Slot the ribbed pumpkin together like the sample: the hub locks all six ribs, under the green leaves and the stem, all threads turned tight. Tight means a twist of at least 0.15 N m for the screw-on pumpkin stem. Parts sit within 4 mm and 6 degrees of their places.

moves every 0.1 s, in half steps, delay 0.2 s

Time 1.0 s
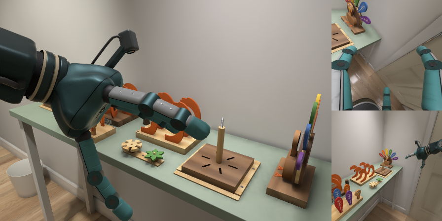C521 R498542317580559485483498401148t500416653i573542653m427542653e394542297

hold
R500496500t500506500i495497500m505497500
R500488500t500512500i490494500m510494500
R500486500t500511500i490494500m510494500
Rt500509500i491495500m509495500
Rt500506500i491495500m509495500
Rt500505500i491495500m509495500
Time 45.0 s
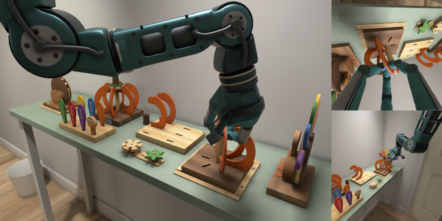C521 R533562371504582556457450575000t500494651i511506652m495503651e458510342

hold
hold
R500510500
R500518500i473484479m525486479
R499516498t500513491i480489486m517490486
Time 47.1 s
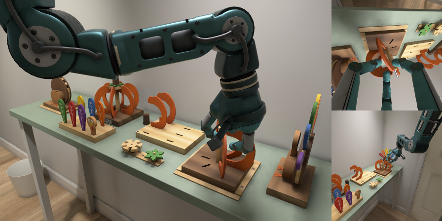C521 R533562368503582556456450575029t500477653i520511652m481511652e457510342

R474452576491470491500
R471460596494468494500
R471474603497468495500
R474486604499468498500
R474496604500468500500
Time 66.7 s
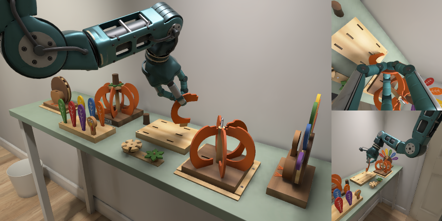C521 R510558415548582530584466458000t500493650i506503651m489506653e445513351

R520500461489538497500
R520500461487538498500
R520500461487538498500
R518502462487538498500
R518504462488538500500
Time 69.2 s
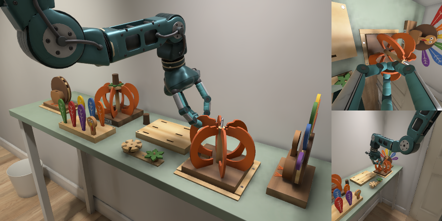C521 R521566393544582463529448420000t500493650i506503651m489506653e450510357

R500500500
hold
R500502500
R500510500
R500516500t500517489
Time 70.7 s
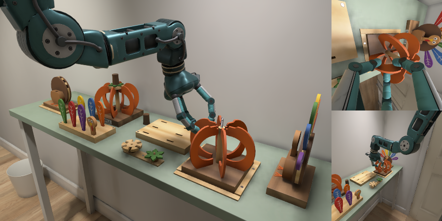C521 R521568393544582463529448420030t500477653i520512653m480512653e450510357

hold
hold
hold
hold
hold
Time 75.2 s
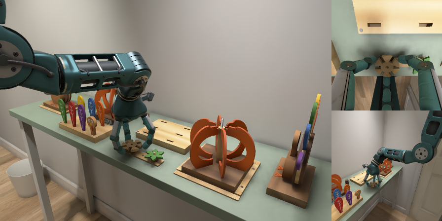C521 R473588404500600500541500409058t500464653i533519653m468519653e434515344

Rt500512496i488493496m514492495
Rt500521492i477486490m524486489
Rt500527489i469482485m531482484
Rt500526490
Rt500525490
Ri471483486
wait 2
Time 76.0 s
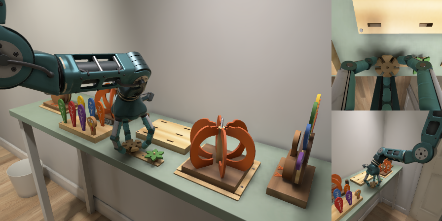C521 R473588404500600500541500409053t500466652i531518652m470517652e434515344

R500482500
R502466499501498502500
R508452498502498499500
R518448495502498499500
R537442488499496498500
R559438483499496498500
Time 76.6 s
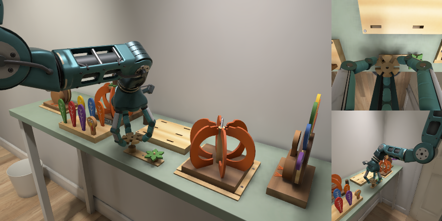C521 R474581404501600501542500409053t500466652i531518652m470517652e434515343

R577438478498498497500
R585438475498498497500
R590442472495498496500
R592446471495500496500
R594452470494502497500
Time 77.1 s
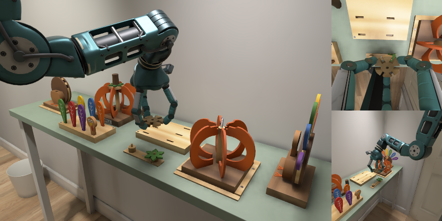C521 R494564398504600500545498411053t500466652i531518652m470517652e444513348

R595454469
R596460467495502498500
R597468464496502500500
R590482463499504503500
R576494464502504503500
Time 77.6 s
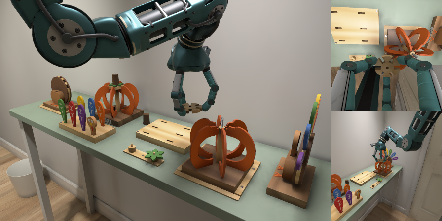C521 R519553390505600496543494410053t500466652i531518652m470517652e463507352

R557508470505504504500
R538516478506504503500
R516514488505502502500
R505506497
hold
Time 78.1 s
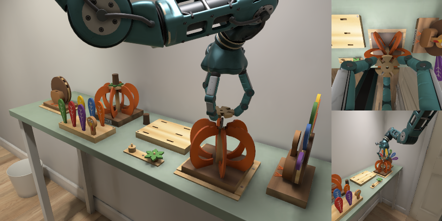C521 R532554383501600499540499409053t500466652i531518652m470517652e474501351

hold
hold
hold
R500506500
R501512502498498501500
R501514502
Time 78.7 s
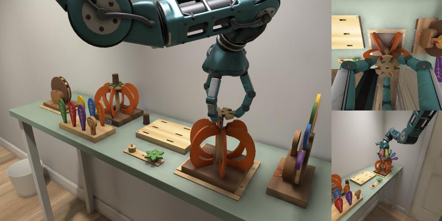C521 R532555383501600500541499409053t500466652i531518652m470517652e475501351

R501512502
R500512500
R498514501
hold
hold
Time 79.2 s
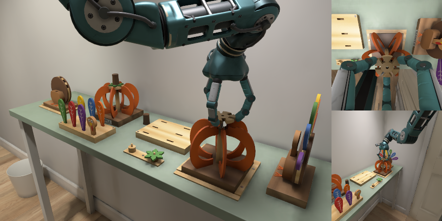C521 R532558384501600499541499409053t500466652i531518652m470517652e475500351

R499500498
hold
hold
hold
R500510500
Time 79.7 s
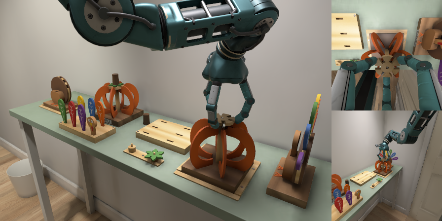C521 R532559384501600499541499409053t500466652i531518652m470517652e475500351

R500522500
R500526500
R500520500t500519493i477486490m523486490
R500512500t500506499i492495498m508495498
Rt500499500i501500500m499500500
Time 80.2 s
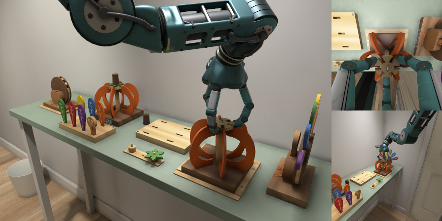C521 R532562384501600499541499409053t500466652i531518652m470517652e475500351

Rt500499500
Rt500499500i501501500m499501500
Rt500498500i501501500m499501500
Rt500494500i504503500m495503500
Rt500492500i506504500m493504500
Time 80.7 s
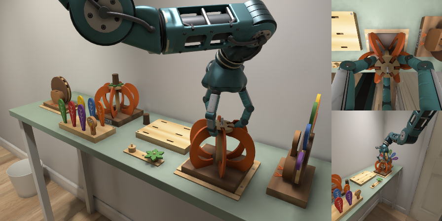C521 R532564384501600499541499409058t500464652i533519652m468518653e475500351

Rt500494500i504503500m495503500
Ri502501500
hold
hold
R500476500t500505500i496498500m504497500
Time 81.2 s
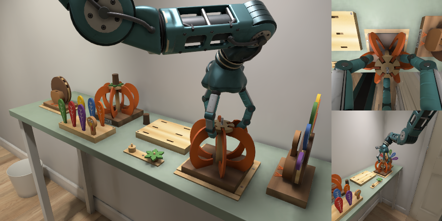C521 R532564384501600499541499409072t500456652i538522652m462522653e475500351

R496452500501500502500
R477440504505500504500t500505500i496498500m504497500
R456444507506500506500t500505500i496498500m504498500
R429464508507500505500t500502499m503498499
R410490507507500505500t500508498i490494498m511494497
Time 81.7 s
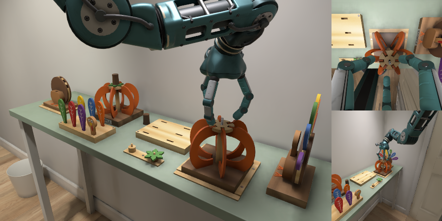C521 R529555384499600501541501409063t500461653i535520652m466520653e474501351

R403524506507498505500t500501500i499499500m501499500
R410548507505498504500t500505500i494496499m506497499
R420568513t500497501i503502501m496502501
R430576519m497502501
R435580523497500499500
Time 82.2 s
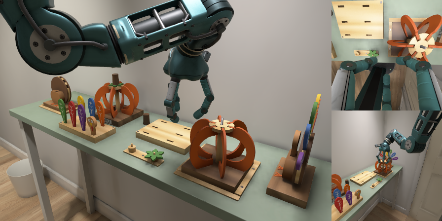C521 R507558386496600506542508410048t500467652i528516652m473516651e457510347

R439578523495500496500
R447572520492500493500
R460562515492502493500
R480538509495502496500
R492516502
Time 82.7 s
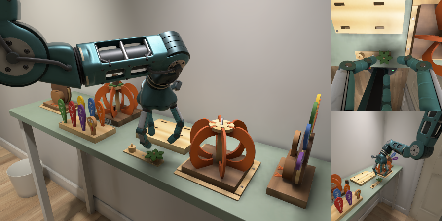C521 R492577391499600501542502409056t500464652i531518652m469518652e442514345

R500502500
R500498500500500500500
hold
hold
R504518503
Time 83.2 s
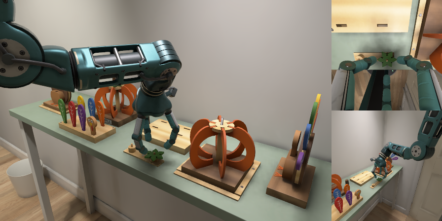C521 R490581392500600500541500409056t500464652i531518652m469518652e440514344

R505534504
R504538503
R501530502
R500518500
hold
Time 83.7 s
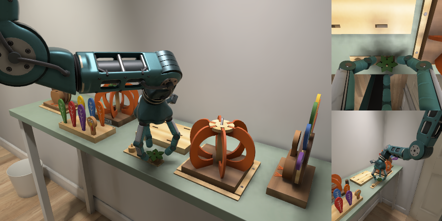C521 R490587392500600500541500409056t500464652i531518652m469518652e441514345

hold
Rt500502500i498499500m502499500
Rt500505500i496498500m504498500
Rm504498500
Rt500504500i496498500m504498500
Rt500504500i496498500m504498500
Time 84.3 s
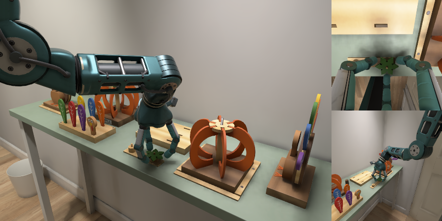C521 R490588392500600500541500409049t500468652i528516652m472516652e442514346

Rt500504500i496498500m504498500
Rt500504500i496498500m504498500
Rt500504500i496498500m504498500
Rt500504500i496498500m504498500
Rt500501500i499500500m501499500
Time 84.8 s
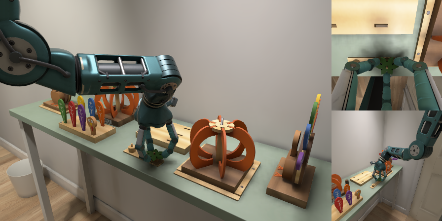C521 R490588392500600500541500409038t500473652i524514652m477513652e442514346

Rt500503499i495497498m505497498
Rt500506497i491495496m509495496
Rt500509497i489493495m512493495
Rt500508497m511494495
hold
hold
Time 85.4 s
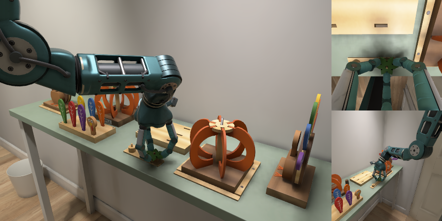C521 R490588392500600500541500409034t500475652i522513652m478512652e442514346

R500482500
R502462499
R511446499500498500500
R522440494
R544428489499498498500
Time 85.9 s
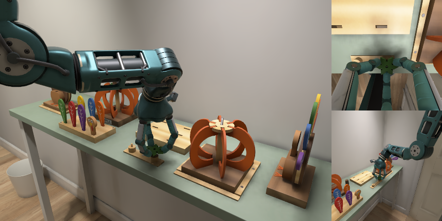C521 R491583392500600500541500409034t500475652i522513652m479512652e441514345

R562420484499496498500
R574416481
R580416478499498498500
R587422479498498497500
R594432479
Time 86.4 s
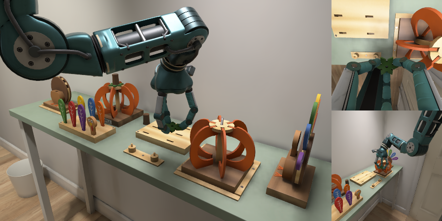C521 R507561388502600500544499410034t500475652i522513652m479512652e453511348

R595454481498498501500
R589478482499496503500
R568504487499496503500
R546520492502496503500
R523518496
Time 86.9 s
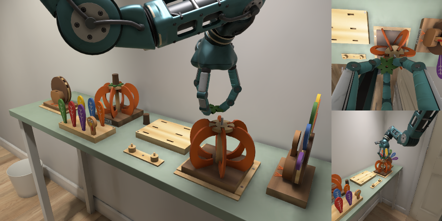C521 R528551384501600500546499411034t500475652i522513652m479512652e470503351

hold
hold
R498500501
hold
hold
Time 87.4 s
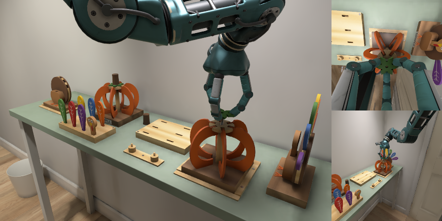C521 R532554383500600500547500412034t500475652i522513652m479512652e477499351

R503508501
R504516503
R503518501
R500516500
R500510500
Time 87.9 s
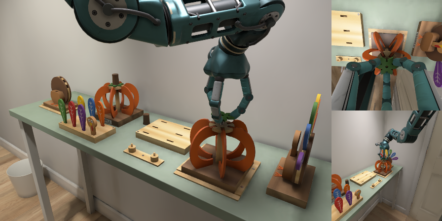C521 R532556383500600500547500412033t500475652i522513652m479512652e477499351

hold
hold
hold
R498508501
R498514501t500506498i493495497m507495497
R500512500t500502499i498498499m503498499
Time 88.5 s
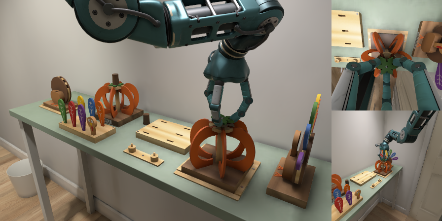C521 R533558383500600500547500412033t500475652i522513652m479512652e477499351

Rt500499500i501500500m499500500
Rt500499500i501501500
R500504500t500498500i502501500m498501500
Rt500498500i502501500m498501500
Rt500494500i505503500m494503500
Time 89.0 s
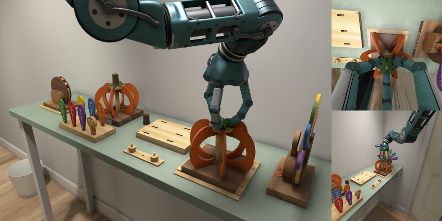C521 R533560384500600500547500412036t500474652i523513652m477513652e477499351

Rt500490500i508505500m491505500
Ri509505501m490506501
Rt500497500i508505501m491505501
Ri502501500m498501500
Ri499499500m502499500
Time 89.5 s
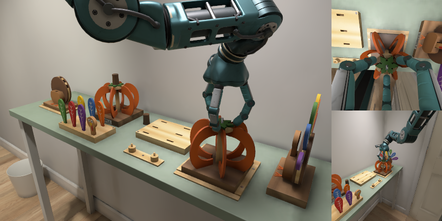C521 R532560384500600500547500412056t500464652i531518652m469518652e477499351

hold
Ri498499500
hold
R500496500t500502500i498499500m502499500
R500478500500502500500t500504500i496498500m504498500
R497460502502504499500t500504500i496498500m504498500
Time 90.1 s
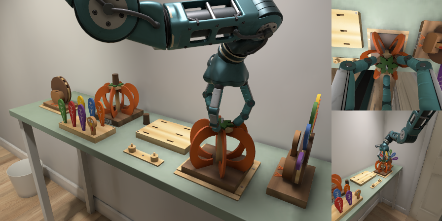C521 R532560384500600500547500412055t500465652i531518652m469518652e477499351

R484462520508508493500t500504500i496498500m504498500
R468480541512514489500t500501500i499499500m501499500
R450500567515516489500t500504499i495497498m505497498
R442510581513516490500t500501500i499499500m501499500
R437518588513514490500t500501500i498499500m502499500
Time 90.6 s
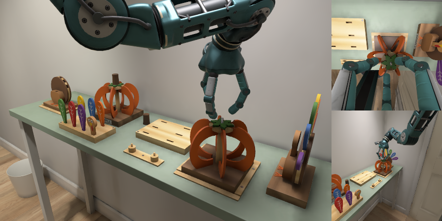C521 R530554388504600505542503409045t500470652i526515652m474515652e471503351

R437522588512514493500t500504499i495497499m505497499
R436524586511512496500t500500501i499500500m501500500
R438526585511510496500t500503500i496498499m504498499
R437528584510510497500t500499501i503501501m497502501
R437528584509510500500
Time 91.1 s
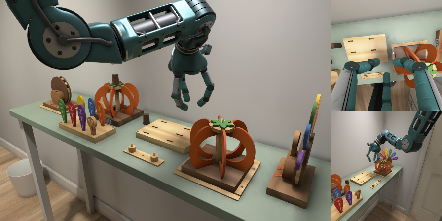C521 R512558412513598515530511405036t500473652i522513651m478513651e452510353

R435528585510510501500
R434530583508510502500t500499500
R435534580506510503500
R436534582506510503500
R437538579507512505500
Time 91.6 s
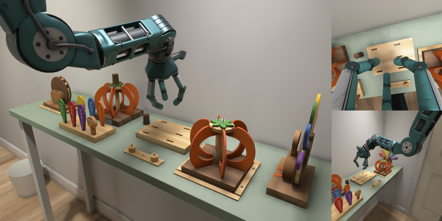C521 R495566434514597520521517404040t500472652i524514652m476514652e446511358

R439540575507512505500
R451546560508514507500
R464546543507514508500
R479534521505510504500
hold
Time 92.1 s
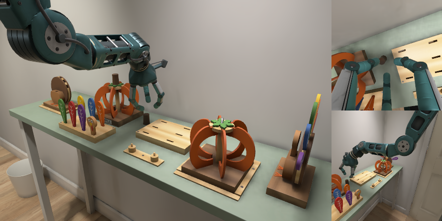C521 R482575451512596524510523403040t500472652i524514652m475514652e444510365

hold
hold
R504520503501498502500
R505540504
R505544504
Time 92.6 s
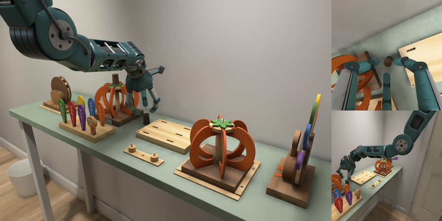C521 R479580454512596525506525403040t500472652i524514652m475514652e444509367

R503536501
R502520499
hold
hold
Rt500502500i498499500m502499500
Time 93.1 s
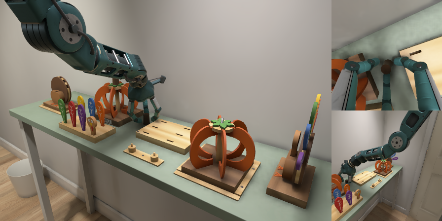C521 R480589454511596525506525403040t500472652i524514652m475514652e446506371

Rt500505500i496498500m504498500
hold
Rt500505500i496498500m504498500
Rt500505500i496498500m504498500
Rt500505500i496498500m504498500
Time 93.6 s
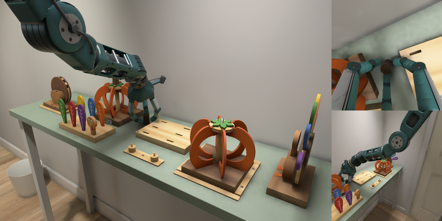C521 R480588454511596526506525403032t500476652i521512652m479512652e446507371

Rt500505500i496498500m504498500
Rt500505500i496498500m504498500
Rt500501500i499500500m501500500
Rt500504498i494496497m506496497
Rt500509495i488493493m512493493
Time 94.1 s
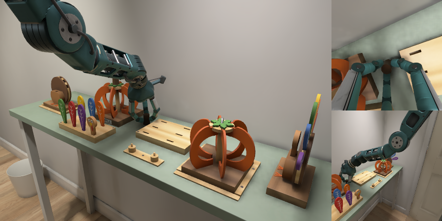C521 R480588454511596526506525403022t500482653i517510653m483510653e446507371

Rt500513493i484491491m516491491
Rt500512494
hold
hold
R500484500
